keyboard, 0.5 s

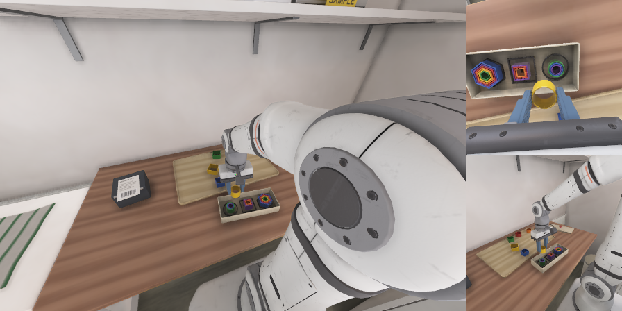R 9 469 385, 1 100 0, -98 1 -22, 38. Base. Camera 560, 0 62 79, 100 0 0

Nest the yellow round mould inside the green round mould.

> a15 f3 s23 x2
